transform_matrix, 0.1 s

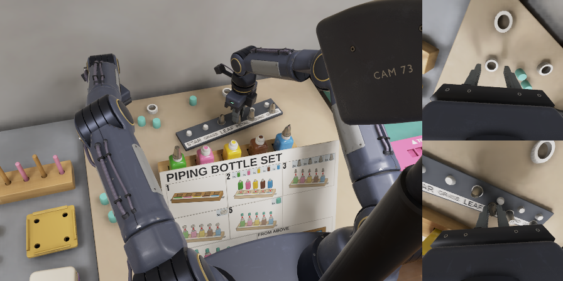R 634 -125 41, 0 0 -100, 65 -76 0, 18. L 685 252 43, 0 0 -100, 50 -86 0, 52. Base. Camera -133 235 951, 59 -21 -78, -28 -96 5
right matrix: 0.763 0.647 -0.003 0.634 0.647 -0.763 0.001 -0.125 -0.001 -0.002 -1.000 0.041; gripper: 0.018
left matrix: 0.863 0.505 0.002 0.685 0.505 -0.863 -0.003 0.252 0.000 0.004 -1.000 0.043; gripper: 0.052
base: 0.000 0.000 0.000

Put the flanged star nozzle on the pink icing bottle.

right matrix: 0.795 0.606 -0.004 0.623 0.606 -0.795 0.001 -0.114 -0.002 -0.003 -1.000 0.075; gripper: 0.000
left matrix: 0.863 0.505 0.002 0.685 0.505 -0.863 -0.004 0.252 0.000 0.004 -1.000 0.043
